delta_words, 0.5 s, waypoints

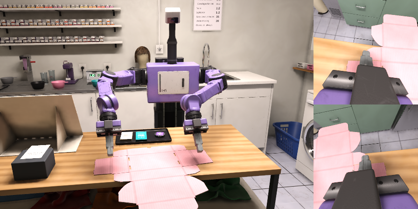R -182 431 832, 13 73 -68, -98 0 -18, 0. L 167 450 888, 10 72 -68, -99 5 -9, 0. Base. Camera 1384, 0 28 96, 100 1 0

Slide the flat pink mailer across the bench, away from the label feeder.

R left 5 down 23 near 12 tipnear 1 open 1 L right 5 down 6 near 2 tipnear 1 ccw 5 tipleft 3 B500500500
